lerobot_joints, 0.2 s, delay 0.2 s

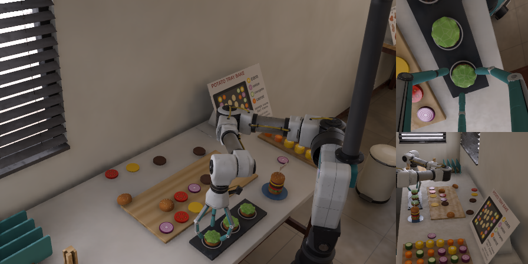R joints 91 6 -84 121 87 -97 11, 389 150 50, 0 0 -100, -21 98 0, 66, tips 0 -39 199, 34 20 199, -34 20 199. Torso joints 267. Base. Camera 253 1158 1113, 18 -82 -54, -96 -27 9
{"j1.pos": 90.5, "j2.pos": 6.3, "j3.pos": -84.4, "j4.pos": 120.6, "j5.pos": 87.3, "j6.pos": -97.2, "j7.pos": 11.5, "grip.pos": 38, "thumb_x.pos": 0.0, "thumb_y.pos": -39.4, "thumb_z.pos": 199.2, "index_x.pos": 34.2, "index_y.pos": 19.7, "index_z.pos": 199.3, "middle_x.pos": -34.1, "middle_y.pos": 19.9, "middle_z.pos": 199.4, "t1.pos": 267.3, "forward.pos": 0.0, "left.pos": 0.0, "turn_left.pos": 0.0}

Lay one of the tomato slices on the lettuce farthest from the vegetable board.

{"j1.pos": 91.8, "j2.pos": 12.3, "j3.pos": -82.0, "j4.pos": 113.8, "j5.pos": 88.6, "j6.pos": -98.2, "j7.pos": -1.3, "grip.pos": 38, "thumb_x.pos": 0.0, "thumb_y.pos": -39.6, "thumb_z.pos": 199.2, "index_x.pos": 34.4, "index_y.pos": 19.4, "index_z.pos": 199.4, "middle_x.pos": -33.8, "middle_y.pos": 20.5, "middle_z.pos": 199.4, "t1.pos": 267.3, "forward.pos": -0.1, "left.pos": 0.1, "turn_left.pos": 0.0}
